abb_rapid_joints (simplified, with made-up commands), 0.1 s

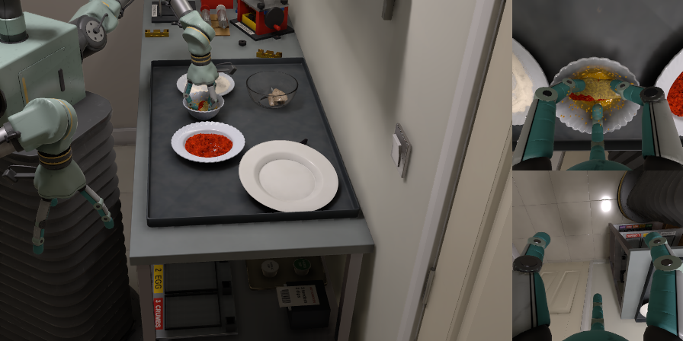R joints 108 60 -87 112 -122 131 97, 419 -317 230, 0 0 -100, 0 100 0, 142, tips 0 -82 147, 71 41 147, -71 41 147. L joints 33 106 -56 131 -118 74 -17, 260 487 44, 6 4 -100, 89 -46 3, 43, tips 0 30 147, 26 -15 147, -26 -15 147. Torso joints 381. Base. Camera 1189 -1068 1108, -35 73 -59, 89 45 3
T_ROB_R: MoveAbsJ [108.2,60.2,-86.6,112.4,-121.7,131.1,96.7], v10, fine, tool0;
T_ROB_R: g_MoveTo 142.1;
T_ROB_R: Set_thumb [0.0,-81.8,146.7];
T_ROB_R: Set_index [70.7,40.8,146.7];
T_ROB_R: Set_middle [-70.7,40.8,146.7];
T_ROB_L: MoveAbsJ [33.0,106.5,-55.9,130.6,-118.3,74.0,-16.7], v10, fine, tool0;
T_ROB_L: g_MoveTo 43.5;
T_ROB_L: Set_thumb [0.0,29.8,146.8];
T_ROB_L: Set_index [25.6,-14.7,147.0];
T_ROB_L: Set_middle [-25.9,-15.1,146.6];
Set_torso [380.8];
Set_base [0.0,0.0,0.0];

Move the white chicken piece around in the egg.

T_ROB_L: MoveAbsJ [32.5,105.7,-57.0,130.4,-119.5,73.0,-15.5], v60, fine, tool0;
T_ROB_L: g_MoveTo 43.7;
T_ROB_L: Set_index [25.7,-14.7,147.0];
T_ROB_L: Set_middle [-26.0,-15.1,146.5];
Set_base [0.0,0.1,0.0];
